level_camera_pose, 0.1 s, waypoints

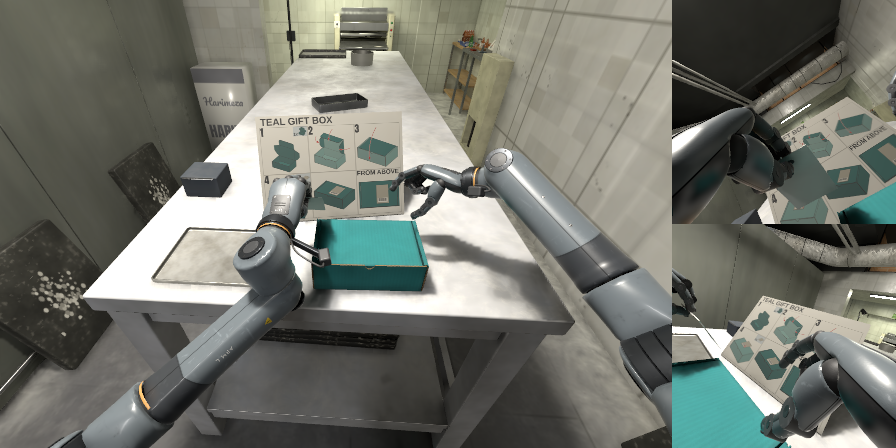R 168 393 598, -57 81 11, -46 -43 78, 44, tips 17 5 124, 27 87 125, 6 44 75, -13 40 67. L -67 351 537, 13 57 81, 0 82 -58, 0, tips 17 -43 122, 24 -54 124, 6 -55 123, -14 -43 56. Base. Head 3 38. Camera 543, 0 62 79, 100 0 0
R542598399443581511454457578044t500500500i500500500m500500500r500500500 L483588384513557581500582442000t500500500i500500500m500500500r500500500 B500500500 E500500

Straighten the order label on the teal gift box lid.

R542599400443581511455457578043m500500499 L501587383514558580496581442000t502489496i499511495m500505498 B499500500 E502500
